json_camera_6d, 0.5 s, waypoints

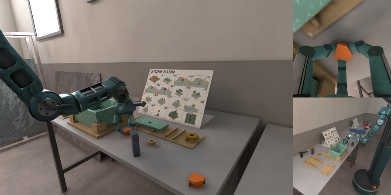R -92 158 824, 7 96 26, -26 27 -93, 25, tips 0 -20 151, 18 11 152, -18 11 151. Base. Camera 383, -7 -96 -26
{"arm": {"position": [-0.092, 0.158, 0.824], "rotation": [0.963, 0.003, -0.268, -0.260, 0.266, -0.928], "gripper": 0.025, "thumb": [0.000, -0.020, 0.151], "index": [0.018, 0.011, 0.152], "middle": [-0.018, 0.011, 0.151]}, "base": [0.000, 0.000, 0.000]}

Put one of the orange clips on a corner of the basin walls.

{"arm": {"position": [-0.110, 0.111, 0.817], "rotation": [0.976, -0.012, -0.217, -0.206, 0.267, -0.941], "gripper": 0.010, "thumb": [0.000, 0.007, 0.134], "index": [-0.016, -0.010, 0.124], "middle": [0.015, -0.008, 0.125]}, "base": [0.000, 0.000, 0.000]}
